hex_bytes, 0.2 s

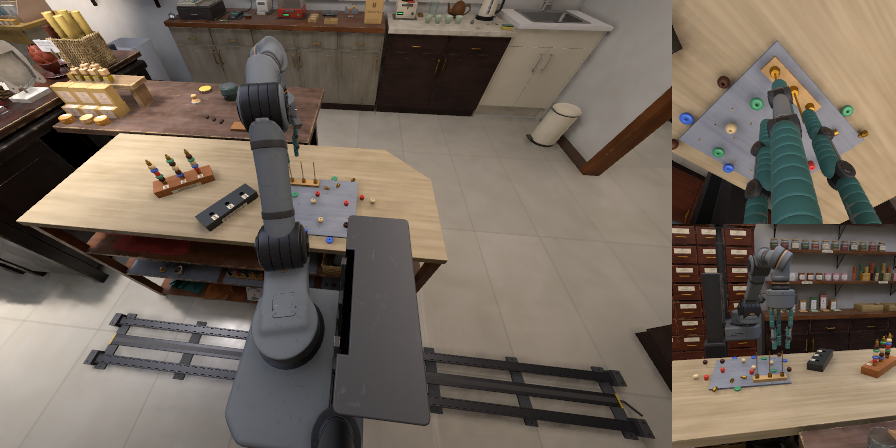R -172 512 688, 0 100 1, 10 -1 100, 40. Camera 661, 0 81 59, 100 0 0

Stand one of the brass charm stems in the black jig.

8267EF875800800800C01
